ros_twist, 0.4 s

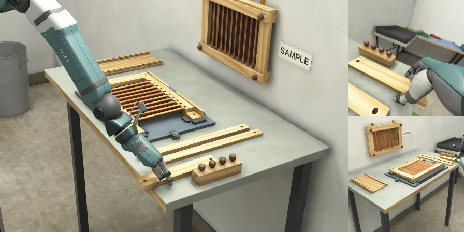R -127 -691 5, 29 -32 -90, -74 -68 1, 38, tips 15 10 125, 15 84 126, 6 43 73. Base. Camera -1223 -921 763, 87 16 -46, 19 -98 1

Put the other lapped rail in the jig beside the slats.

twist: {linear: {x: 0.062, y: -0.068, z: 0.009}, angular: {x: -0.09, y: -0.07, z: 0.00}}
gripper: {position: 0.038}
thumb: {thumb_x: 0.000, thumb_y: 0.000, thumb_z: 0.000}
index: {index_x: 0.000, index_y: 0.000, index_z: 0.000}
middle: {middle_x: 0.000, middle_y: 0.000, middle_z: 0.003}
cmd_vel: {linear: {x: 0.000, y: 0.000}, angular: {z: 0.000}}
